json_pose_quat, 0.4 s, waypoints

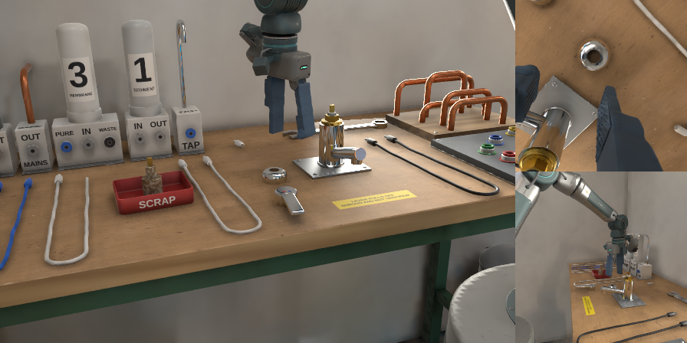R 521 271 99, 5 2 -100, 84 54 5, 62. Camera -399 479 360, 92 -16 -35, -19 -98 -3
{"arm": {"position": [0.521, 0.271, 0.099], "rotation": [0.018, 0.480, 0.877, 0.021], "gripper": 0.062}}

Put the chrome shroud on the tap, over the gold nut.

{"arm": {"position": [0.510, 0.312, 0.045], "rotation": [0.005, 0.331, 0.943, 0.018]}}
